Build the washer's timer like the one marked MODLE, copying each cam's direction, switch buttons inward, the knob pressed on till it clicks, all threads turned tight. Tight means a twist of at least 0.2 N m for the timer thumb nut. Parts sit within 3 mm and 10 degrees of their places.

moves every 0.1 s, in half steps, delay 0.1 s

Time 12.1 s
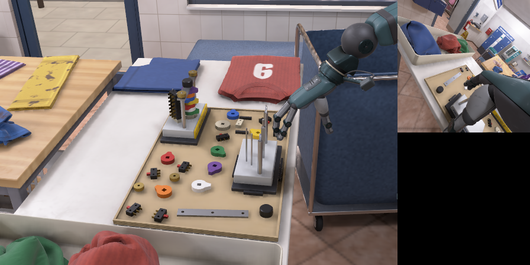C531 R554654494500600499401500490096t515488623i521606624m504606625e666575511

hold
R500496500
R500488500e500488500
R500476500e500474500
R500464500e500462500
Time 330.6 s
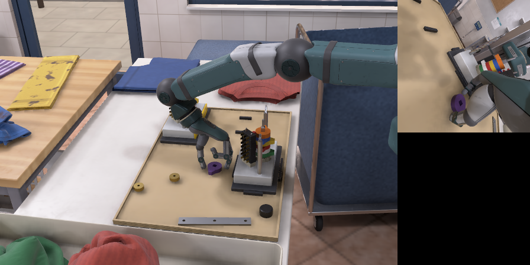C531 R502698529498596473600500492031t515515625i515579626m506544574e550614507

hold
hold
Rt500505500i500495500
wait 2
Rt500505500i500494500
Rt500505500i500494500
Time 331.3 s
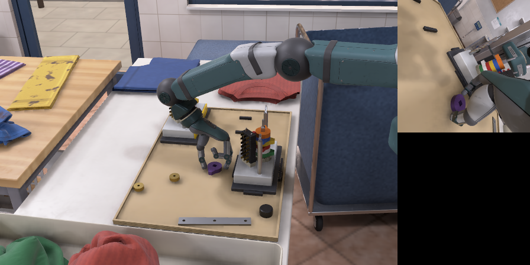C531 R502698529498596473600500492029t515516625i515576626m506544574e550614507

hold
Rt500506500i500493500
Ri500492499
Rt500506499i500492499
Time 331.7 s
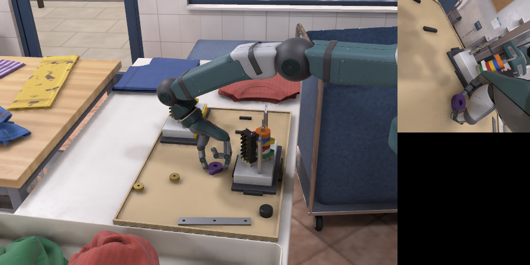C531 R502698529498596473600500492024t515520625i515574626m506544574e550614507

Rt501503499i501495499
Rt501506499i501493499m500500498
Rm500500497
Ri501494499m500500497
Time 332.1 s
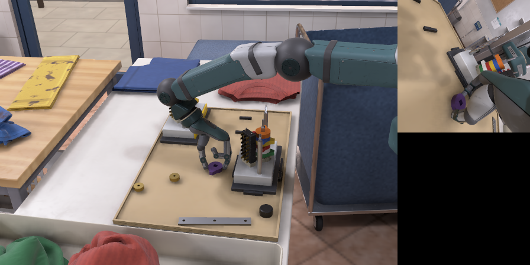C531 R502698529498596473600500492022t515520625i515572626m506544573e550614507

R500502500m500500497
R500496500496494506500
R500486496491484515500
R501478487486466528500
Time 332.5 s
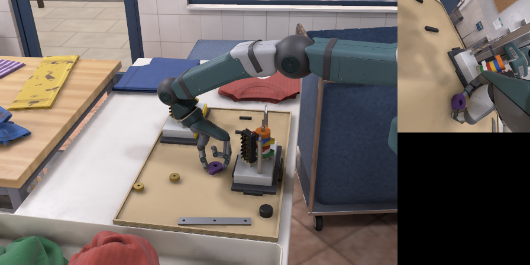C531 R502698529496596471600503495022t515521625i515571626m506544570e550612508

R502478473479444542500
R503482466476426551500
R500490465477416553500
R499494466483410553500
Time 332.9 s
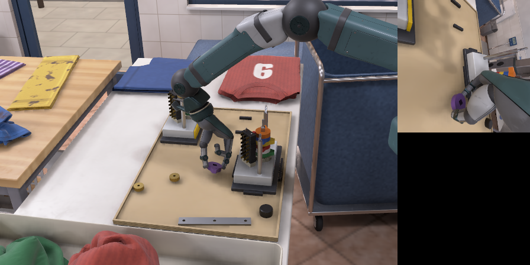C531 R502694523484586452588535533022t515521625i515571626m506544569e553590505

R497496467489406550500
R497496467494402548500
R495498467502400545500
R493498468507400543500
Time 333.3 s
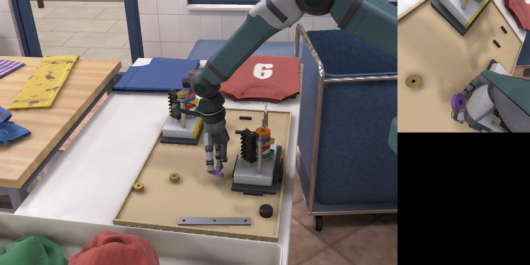C531 R502693515494578438531561573022t515521625i515571626m506544569e558574501

R492498466514400538500
R493498464519402535500
R494498461525402533500
R495498458529402533500
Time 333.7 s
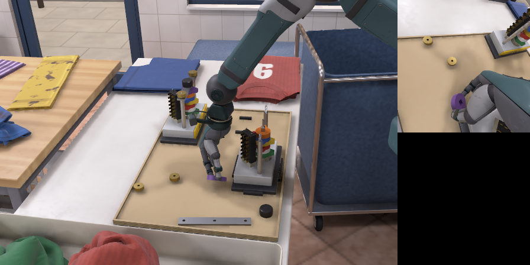C531 R501693509514585450459551575022t515521625i515571626m506544569e562566496

R497500458535402531500
R498502455540404529500
R501506452544406527500
R502510449546412526500
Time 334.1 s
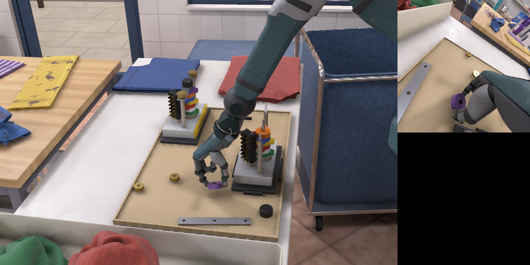C531 R501693501518598487409521536022t515521625i515571626m506544569e563561490

R502516449548420525500
R504522459540436522500
R502524475528458514500
R500518489507490506500
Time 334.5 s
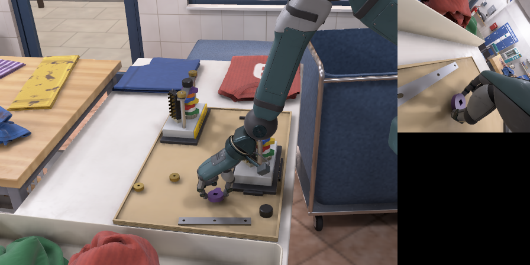C531 R501697494499597523401501488022t515521625i515571626m506544569e562562484

R499510498480526500500
R498502505463550500500
R499502509455562502500
R502502510453568507500
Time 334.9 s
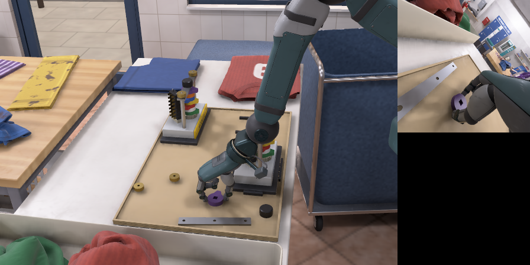C531 R501698493500600509400499507022t513521625i515571626m506544569e560563484

R504502509453568513500
R506504508454566519500
R506504508454564524500t503506499m500500499
R508508508455562532500
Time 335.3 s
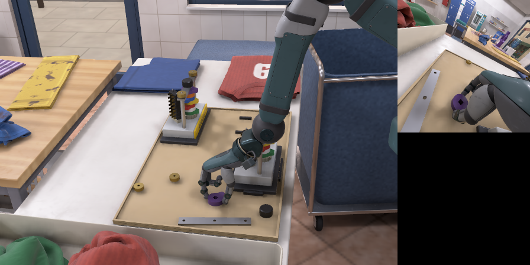C531 R501698494486597479415499552022t513521624i515571626m506544569e560564487

R509510507455558538500
R510512504460550543500
R509510505464538543500t500505499
R506508504475526534500
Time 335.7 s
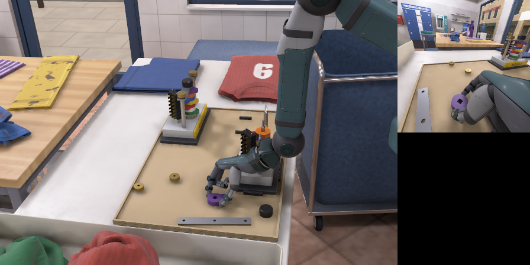C531 R501698494450579463440500580021t516521624i515571626m506544568e557570489

R504506505486514519500
R502504504493506509500
hold
R499502503498502501500
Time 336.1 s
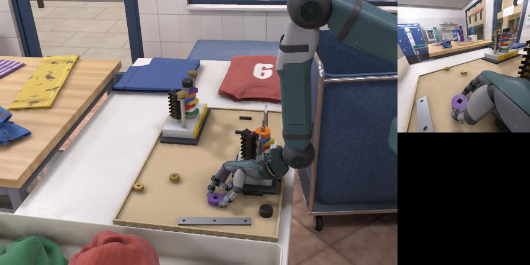C531 R502699494437568462448500585021t515521624i515571626m506544568e553577490

hold
Rt498505500i501494499
hold
hold
Rt499502499i500497499
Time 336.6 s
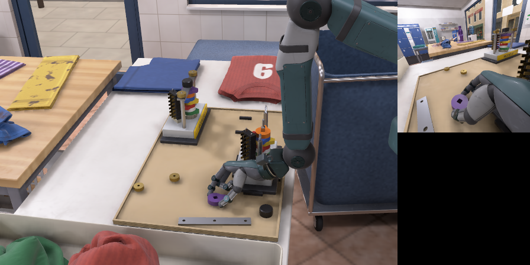C531 R502699494437568461448500585021t515521625i515571626m506544568e553577491

Rt500500499i499500500
Rt500497500i500502500
Rt500495500i500504500
Rt500493500i500508500m500500502
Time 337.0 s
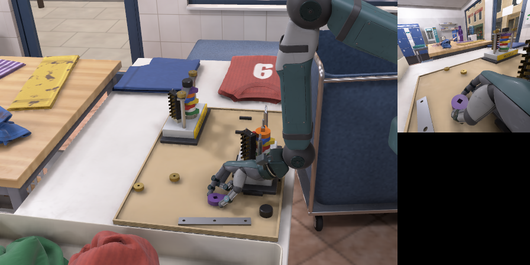C531 R502699494437568462448500585023t515520624i515572626m506544568e553577491

Rt500492500i500508500m500500504
Ri500508500m500500504
Rt500495500m500500504
Rt499497500
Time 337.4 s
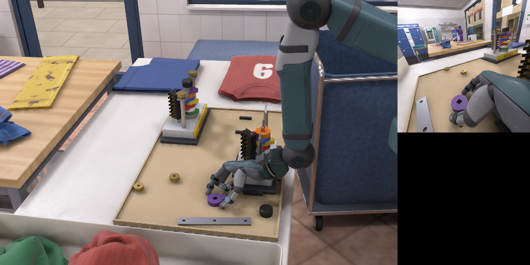C531 R502699494437568462448500585033t516513624i515579626m506544572e553578491

hold
R498500501506496493500t500503500i500499500
R496498500514488481500t500506500i500496500m500500498
R493496499524476468500m500500497
